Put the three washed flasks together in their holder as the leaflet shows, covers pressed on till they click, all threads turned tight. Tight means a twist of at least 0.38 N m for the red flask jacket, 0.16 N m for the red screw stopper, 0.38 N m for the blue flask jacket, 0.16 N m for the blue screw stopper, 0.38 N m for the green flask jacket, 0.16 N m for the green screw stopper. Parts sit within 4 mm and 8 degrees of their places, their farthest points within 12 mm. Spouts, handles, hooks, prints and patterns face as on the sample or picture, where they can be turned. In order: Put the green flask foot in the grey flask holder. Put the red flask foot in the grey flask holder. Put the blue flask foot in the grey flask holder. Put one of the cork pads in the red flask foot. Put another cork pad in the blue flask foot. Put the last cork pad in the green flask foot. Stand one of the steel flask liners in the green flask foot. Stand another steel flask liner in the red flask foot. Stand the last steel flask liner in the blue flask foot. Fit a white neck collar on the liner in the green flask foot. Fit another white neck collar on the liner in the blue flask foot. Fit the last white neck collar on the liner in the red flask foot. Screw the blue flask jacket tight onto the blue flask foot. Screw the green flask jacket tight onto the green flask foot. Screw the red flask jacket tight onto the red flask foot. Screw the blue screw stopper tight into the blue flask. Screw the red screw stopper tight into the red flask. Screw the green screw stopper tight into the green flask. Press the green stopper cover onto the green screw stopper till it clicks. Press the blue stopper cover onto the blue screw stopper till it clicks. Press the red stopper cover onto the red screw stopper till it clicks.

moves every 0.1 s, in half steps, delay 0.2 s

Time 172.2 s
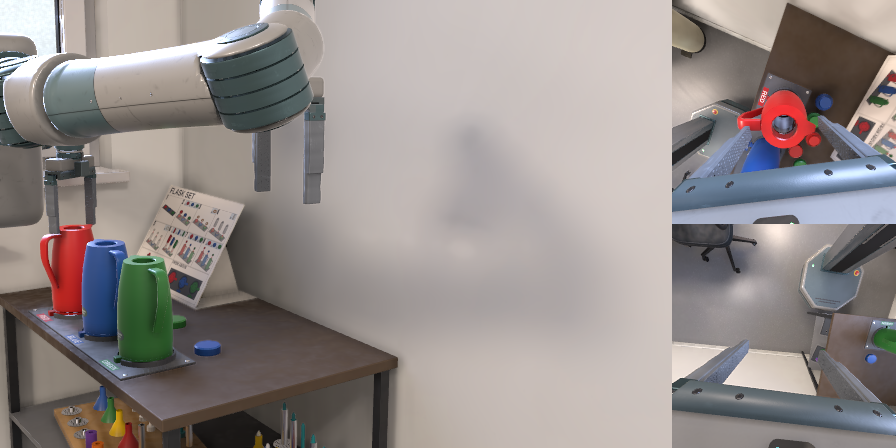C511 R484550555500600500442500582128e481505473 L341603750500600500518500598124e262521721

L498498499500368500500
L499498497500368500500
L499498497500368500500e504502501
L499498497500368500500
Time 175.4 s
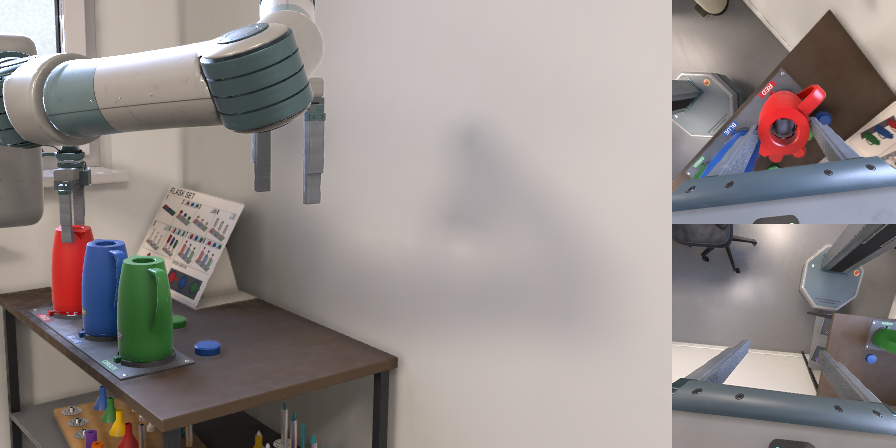C511 R484550555500600500442500582128e481505473 L341609750500600500517500599093e263520722

L499502497500630500500
L499502497500630500500
L499502497500630500500
Re503500503 L499502497500632500500e503504503
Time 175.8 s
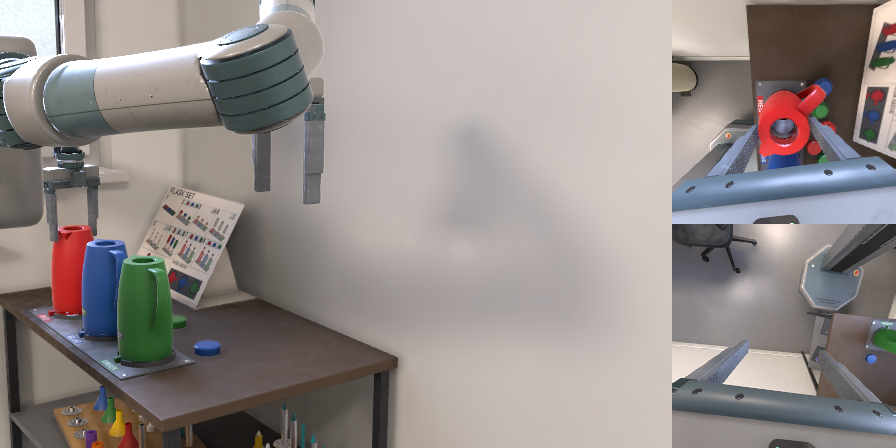C511 R484550555500600500442500582128e481506473 L341609750500600500582500557093e263520722

L499502497500632500500
L499504497500630500500
L499504497500630500500
L499504497500630500500
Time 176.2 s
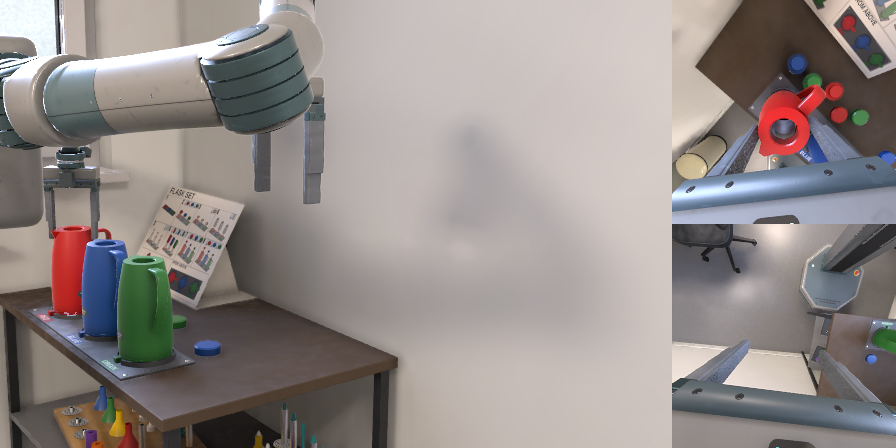C511 R484550555500600500442500582128e481506474 L341610750500600500598500482093e263521722

L499504497500608500500
L499504497500566500500
hold
hold
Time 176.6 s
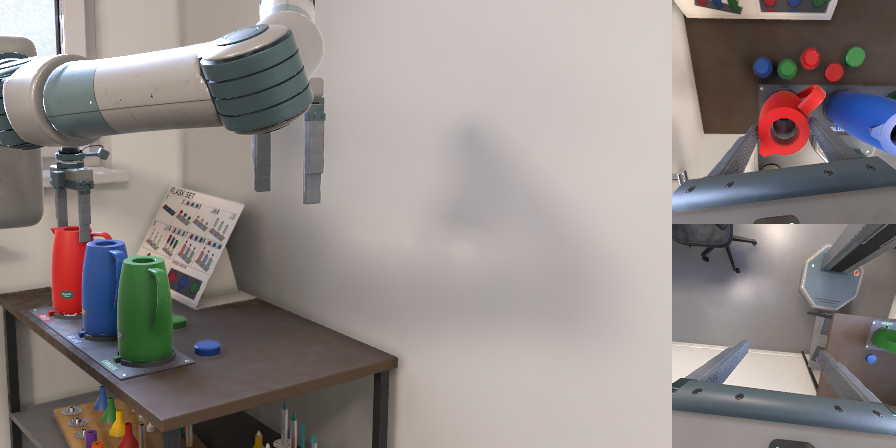C511 R484550555500600500442500582128e481506474 L341610750500600500567500426093e263520722

hold
hold
L499502497500498500531
hold
hold
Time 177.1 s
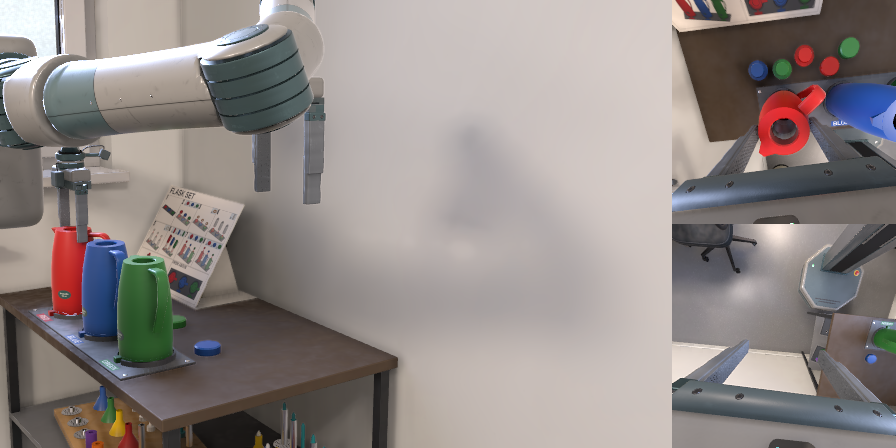C511 R484550555500600500442500582128e481506473 L341610750500600500565500424095e263520722

hold
L498486499
L498464499
L499456497500480500500
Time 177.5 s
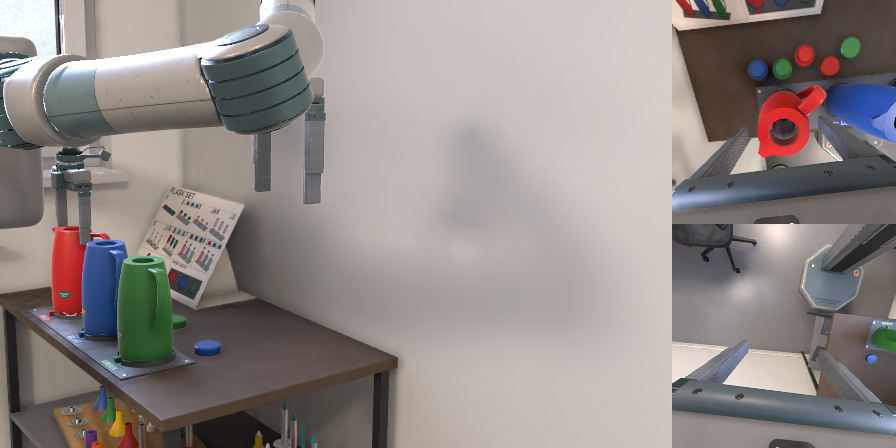C511 R484550555500600500442500582128e481506473 L341610750500600500565500424124e263520722

L499466497500446500500
L499484497500412500500
L498496499500396500500
L500498500500390500500
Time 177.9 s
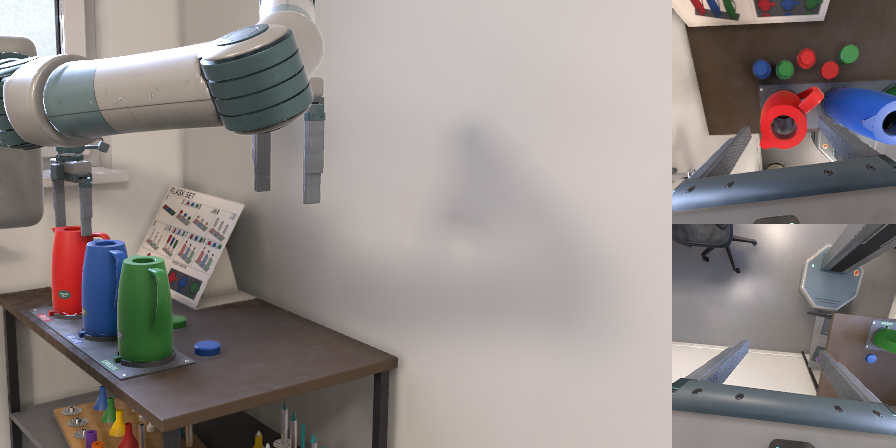C511 R484550555500600500442500582128e481506473 L341604749500600500578500437124e262520722

L500498500500390500500
L499498497499390502500
L499498497500390500500e506504500
L499510497500410500500
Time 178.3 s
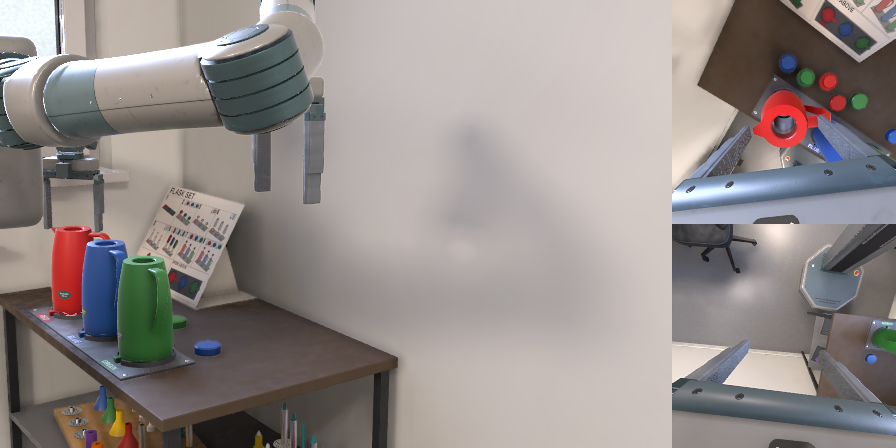C511 R484550555500600500442500582128e481506473 L341604750500600500600500499124e262519722

L499530497500444500500
L499538497
L499528497
hold
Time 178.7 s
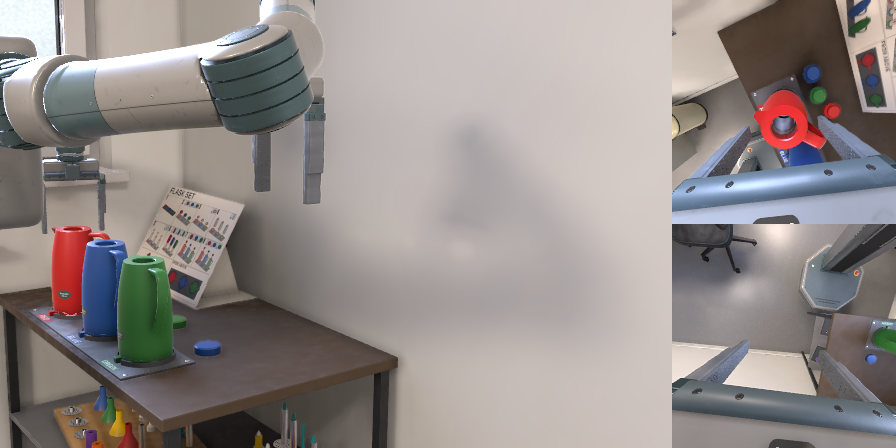C511 R484550555500600500442500582128e481506473 L341607750500600500589500546124e263520722

hold
hold
L498498499502500501460
L498498499500500500460
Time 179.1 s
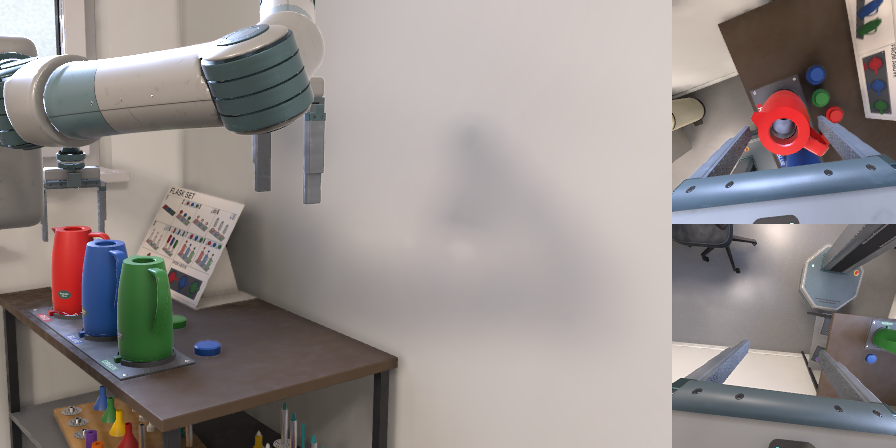C511 R484550555500600500442500582128e481506474 L341610750500600499589501546124e264520723

L498498499500500500460
L499498497500500500460
L499498497500504500490
L499498497501524498490
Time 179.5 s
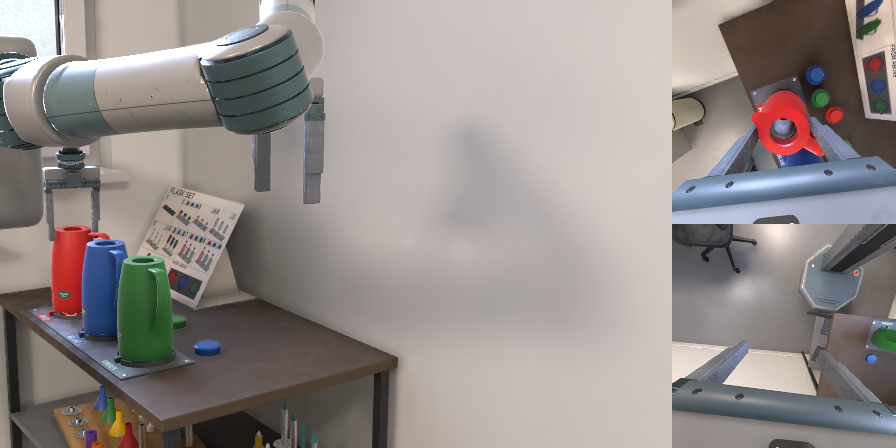C511 R484550555500600500442500582128e481506473 L341610750500600499589501546093e264520723

L499498497501548498490
L499500497501566498500
L499500497501572498500
L499500497501578498500
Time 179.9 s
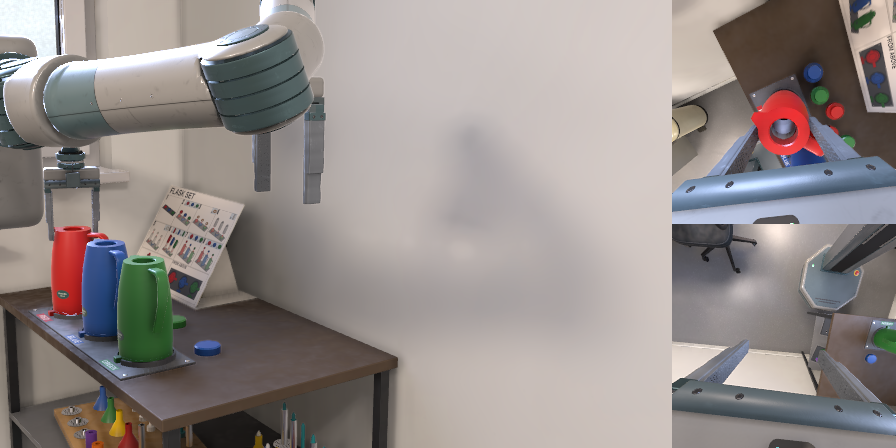C511 R484550555500600500442500582128e481506473 L341610750500600500595500530093e264520723

L499502497501582498500
L499502497501578498500
L499502497501566498500
L499502497500544500500
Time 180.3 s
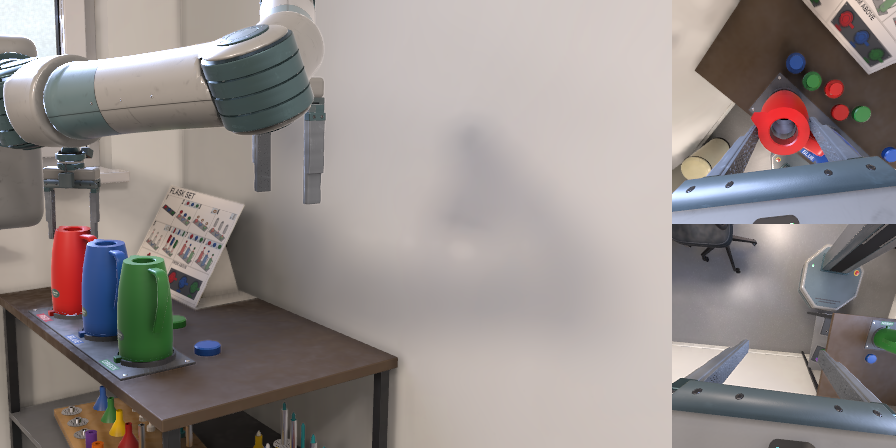C511 R484550555500600500442500582128e481506473 L341610750499600500599501485093e264519723

hold
hold
hold
hold
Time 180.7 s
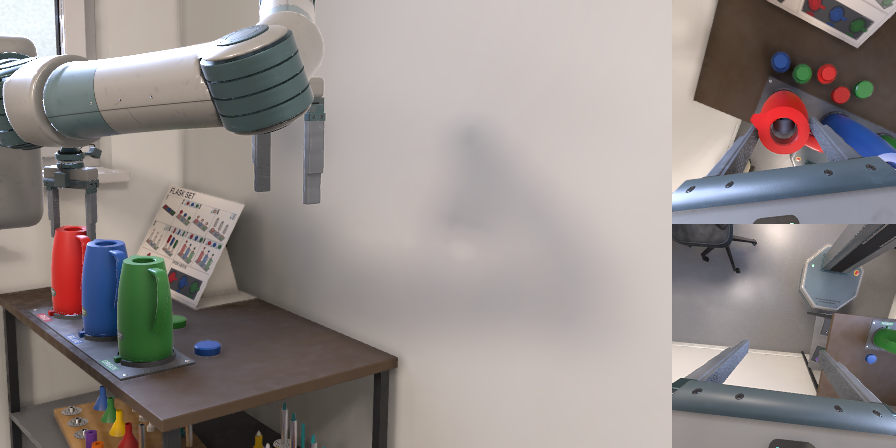C511 R484550555500600500442500582128e481506474 L341610749500600500594500465093e264519723

L498504499500508500517
hold
hold
hold
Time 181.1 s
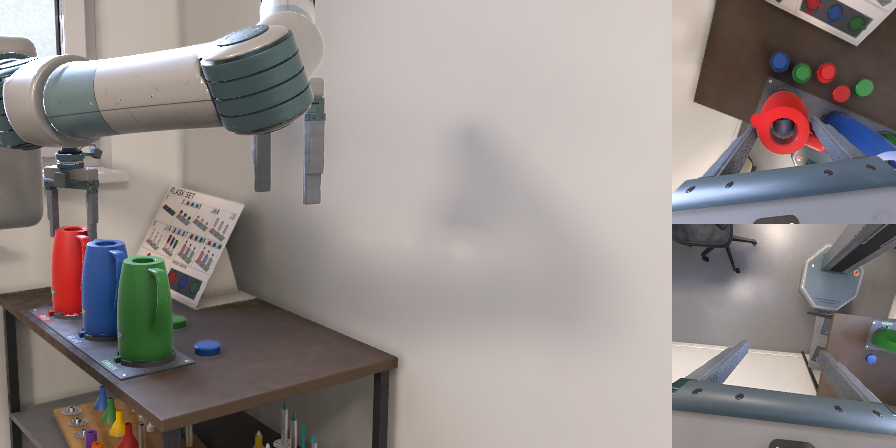C511 R484551555500600500442500582128e481506473 L341610750500600500593500463110e264519723

L499494497
L499480497
L500462500e496504494
L503442510500494500500e498504495
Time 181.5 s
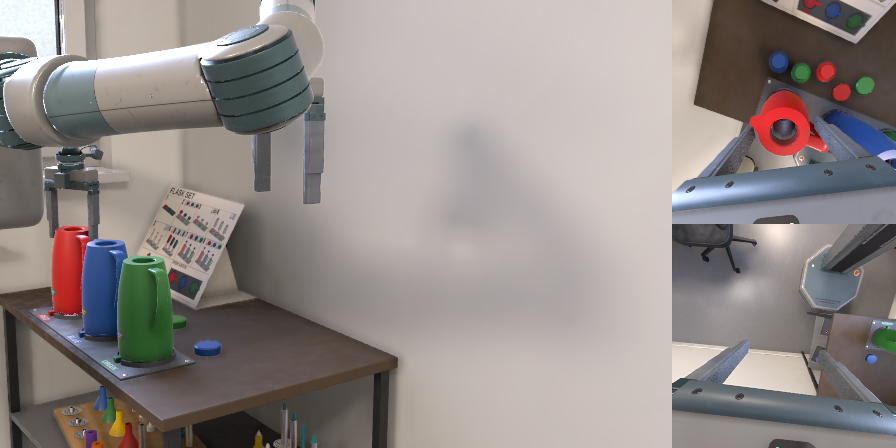C511 R484550555500600500442500582128e481506473 L341610750500600500592500462110e263519723

L511432523500486500500
L525446554500472500500
L538472582500462500500
L546504602500452500500
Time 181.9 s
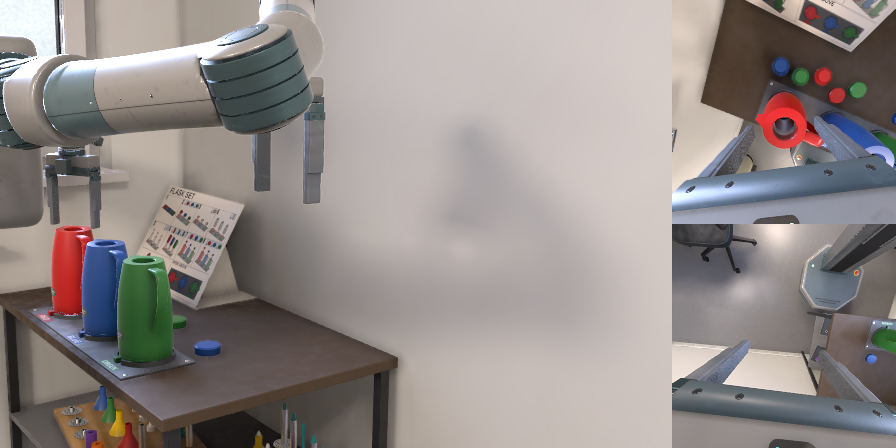C511 R484550555500600500442500582128e481506474 L343600754500600500595500469110e264519723

L547526604500448500500
L542552594500442500500
L534572581502440501500
L524594562502440501500
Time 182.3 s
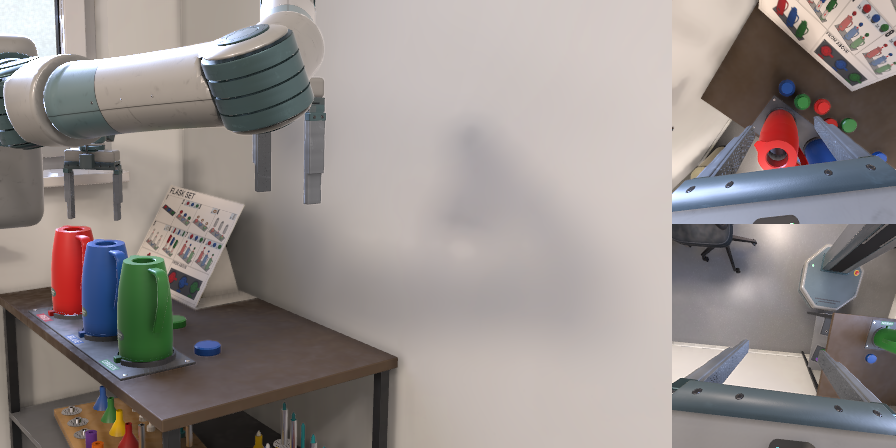C511 R484550555500600500442500582128e481506473 L351603771500600499600500499110e278517731

L518606545503440499500e570514530
L511616528503442499500e562520523
L505618515504446499500e555524518
L501612504502452501500
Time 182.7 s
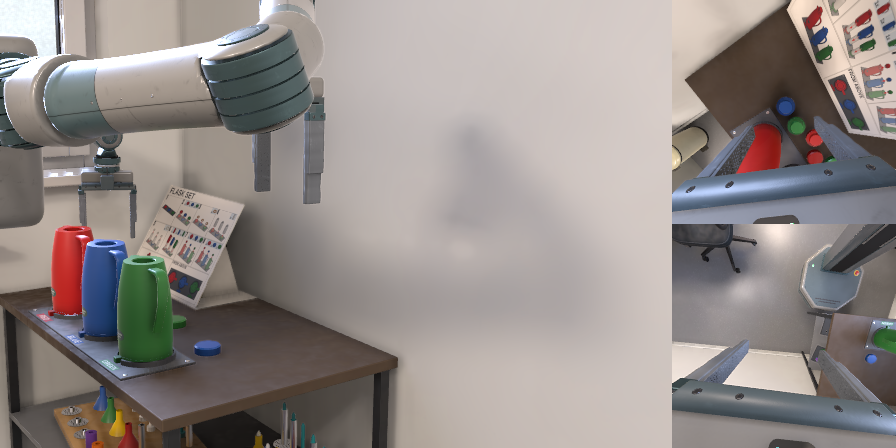C511 R484550555500600500442500582128e481506473 L355620781500600499594501535110e291519737

L498600499502462501500
L499578497503472499500
L499556497503482499500
L499530497501490498500
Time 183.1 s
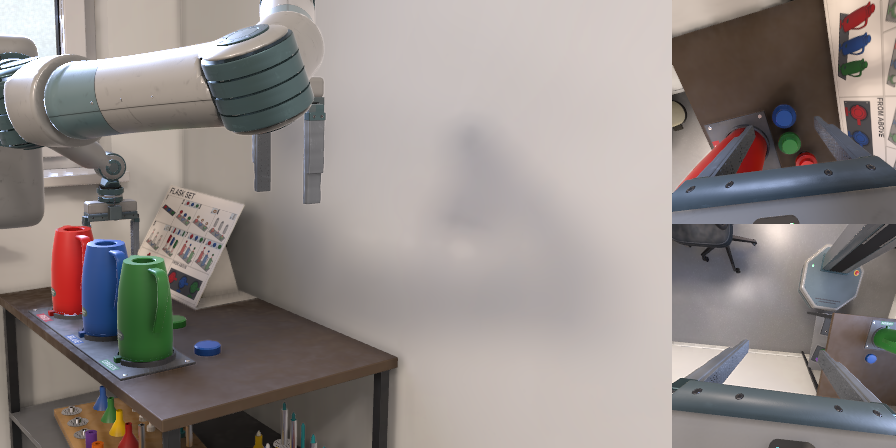C511 R484550555500600500442500582128e481506473 L355639782499600500582501557110e298524739

hold
hold
hold
L501508498502500501463
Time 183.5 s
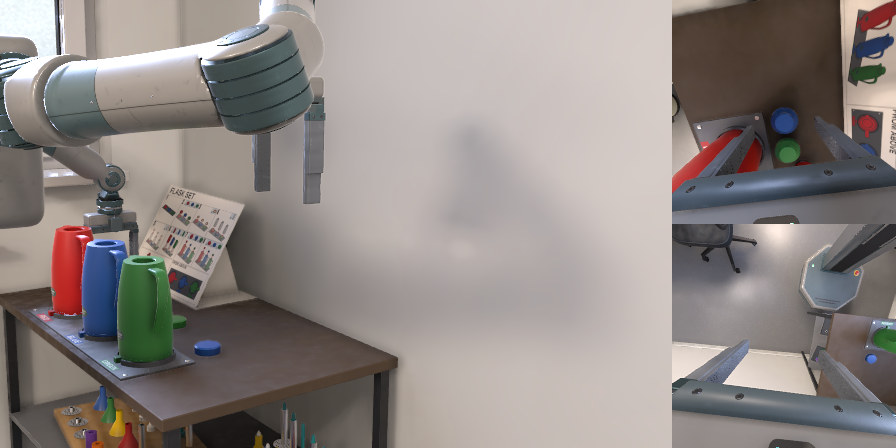C511 R484550555500600500442500582128e481506473 L355643782500600500579500561110e300526739

L501522498
L499538497
L498546499
L498542499
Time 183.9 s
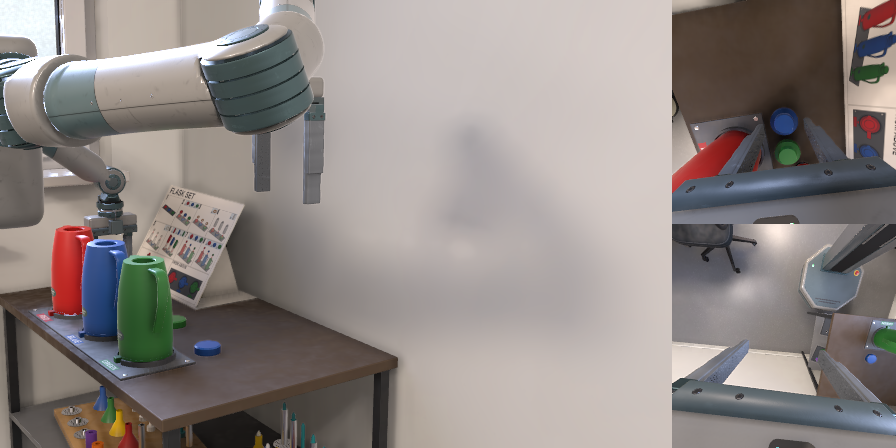C511 R484550555500600500442500582128e481506473 L355646781500600500579500561073e301528739

L498530499
L501516498
L499506497
hold
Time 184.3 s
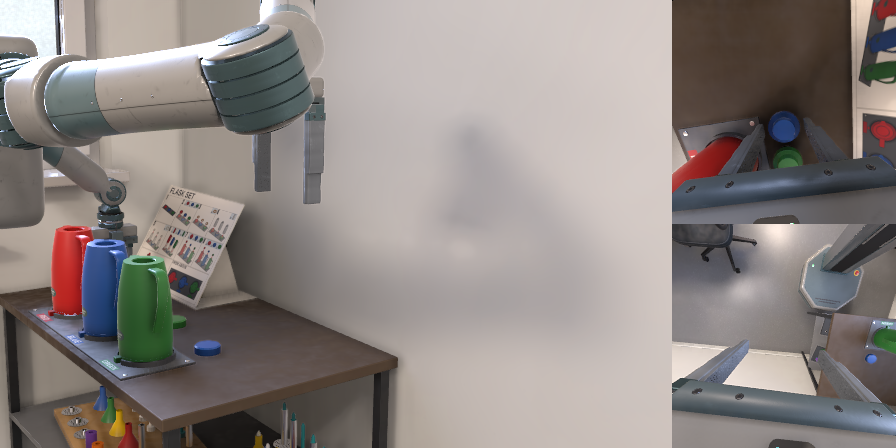C511 R484550555500600500442500582128e481506473 L355653782500600500579500561073e304531740

hold
L498498499500500500460
L498498499500500500460e511498504
L499498497500500500460
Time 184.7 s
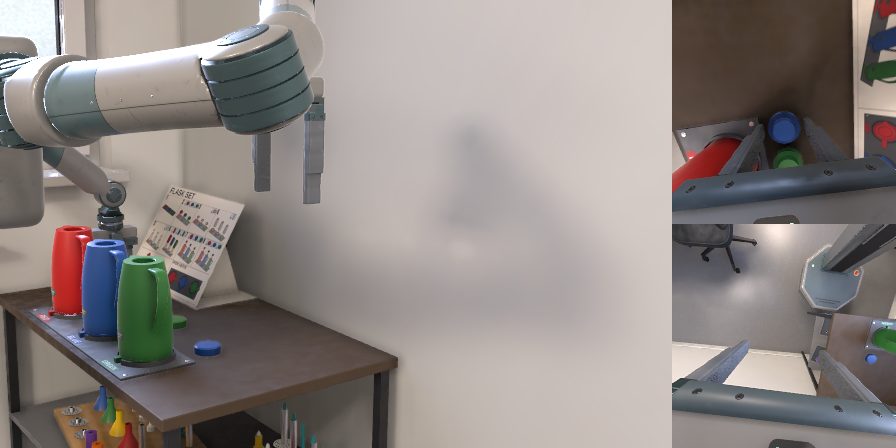C511 R484550555500600500442500582128e481506473 L355653782500600500579500561057e304531740

L499498497500500500490
L501494498500500500490
L498480499500496500490
L498458499500492500500
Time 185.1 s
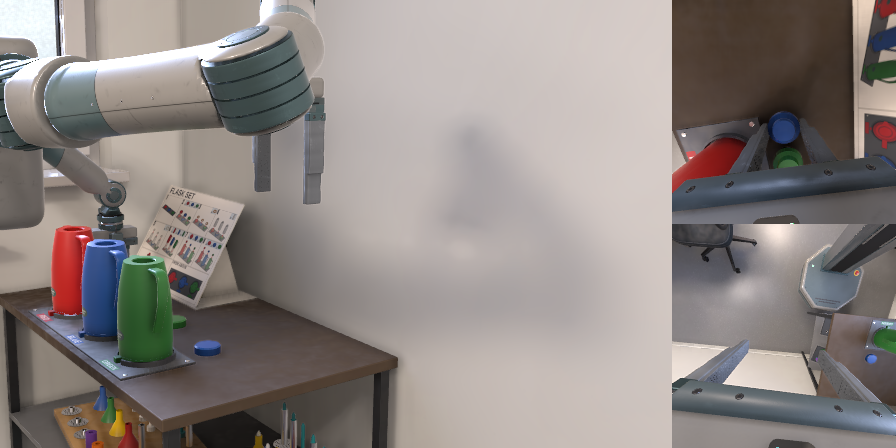C511 R484550555500600500442500582128e481506473 L355653782500600500579500561056e305530740

L499430497500478500500
L501406498500464500500
L501386498500446500500
L499374497498434499500e455456490
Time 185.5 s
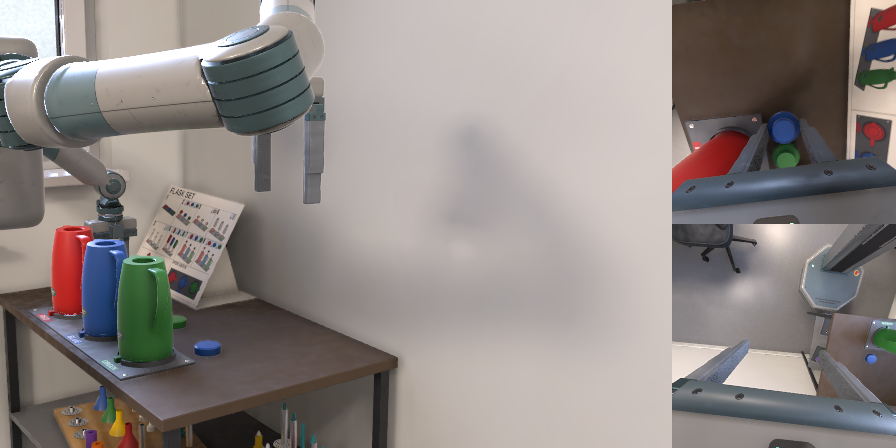C511 R484550555500600500442500582128e481506473 L355643782500600501572500569056e300526739

L498368493498424499500e457458491
L501368485500418500500
L506374466499414502500
L512380449499410502500
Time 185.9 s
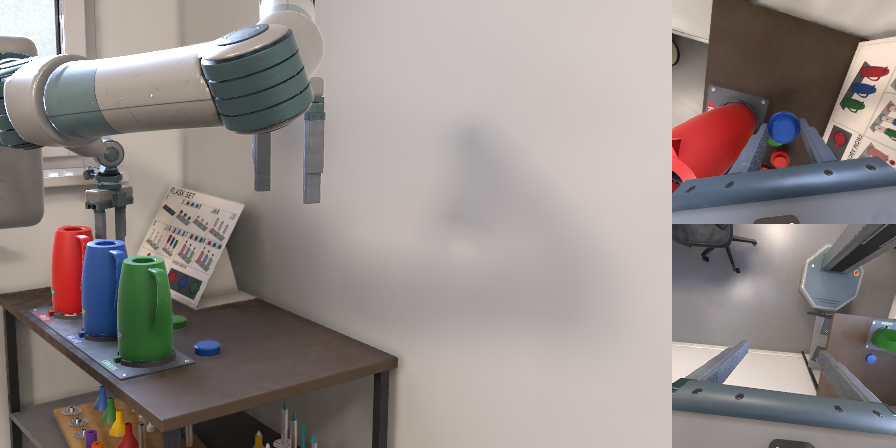C511 R484551555500600500442500582128e481506473 L355621781500600500536500593056e291519737

L517396425497406501500
L521412408498404499500
L523430389498404499500
L526444382500404500500
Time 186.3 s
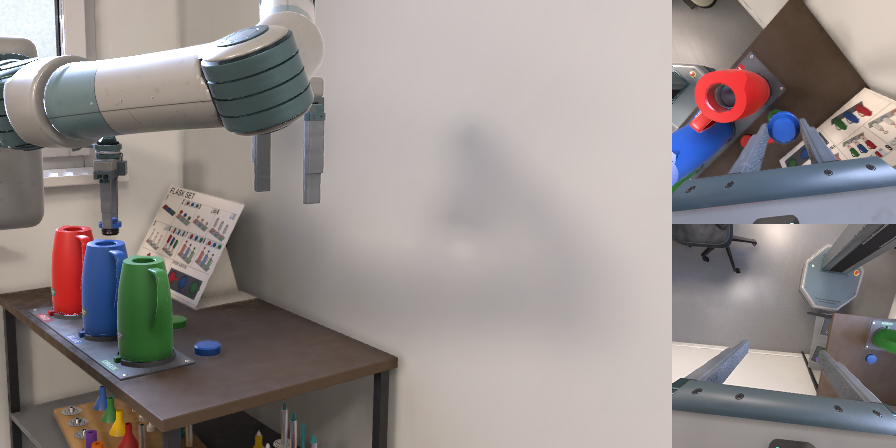C511 R484550555500600500442500582128e481506473 L358602770500600500481500598056e283516734

L527458374497404501500
L530468372498406499500
L529474368498408499500e511490504
L531478369498410499500e521486508
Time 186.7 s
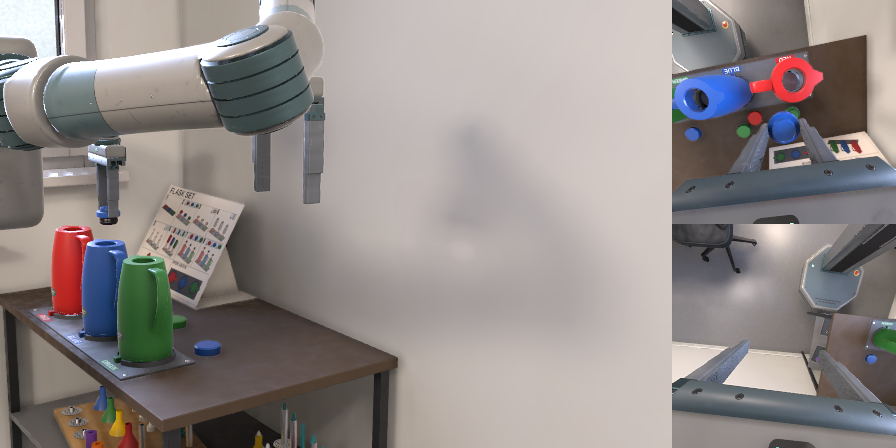C511 R484550555500600500442500582128e481506474 L363594749500600501430499572056e280516732

L530482366496416499500e531484514
L529486368496420499500
L526494377496432499500
L523504391497442501500
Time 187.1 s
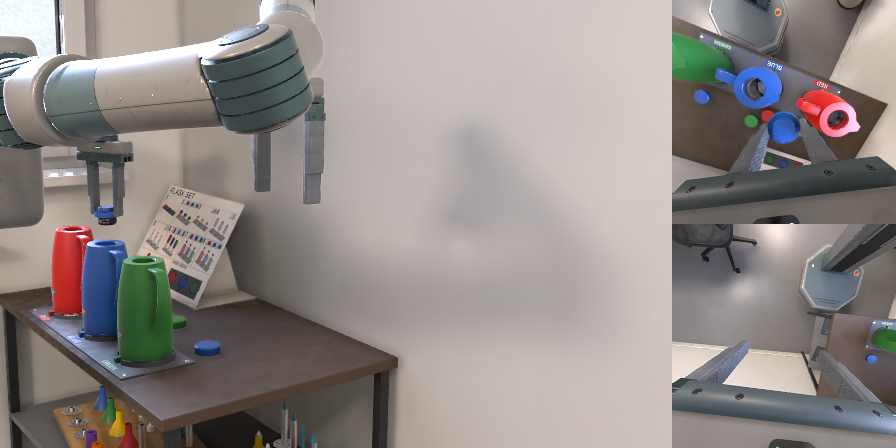C511 R484550555500600500442500582128e481506473 L368591727500600501404500528056e284513734

L517516419497458501500
L512524445498470499500
L505520470
L501510485498492499500
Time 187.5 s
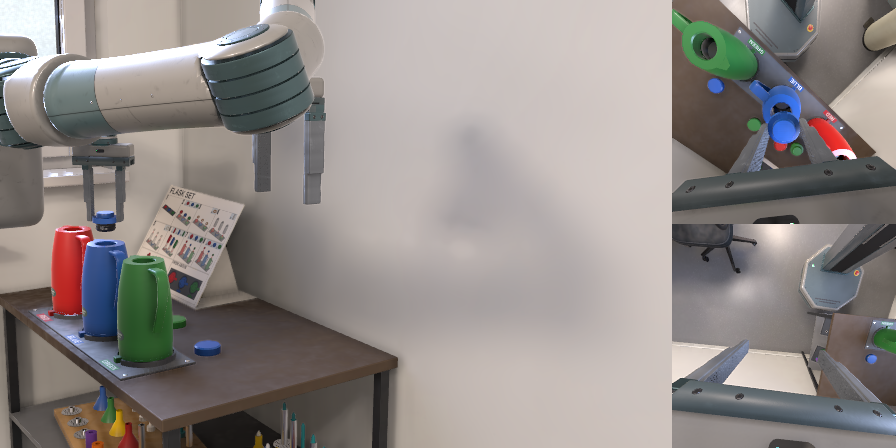C511 R484551555500600500442500582128e481506473 L372592712499600501400499499056e292513737

L498502495498498499500
hold
hold
hold
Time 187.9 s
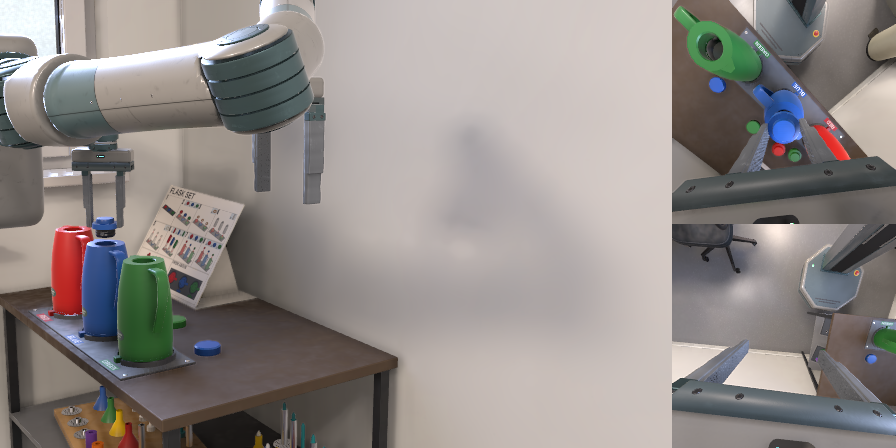C511 R484550555500600500442500582128e481506473 L372594710500600500400500495056e292513737

hold
L499510497
L499522497
L498528499
L498526499
L498522499
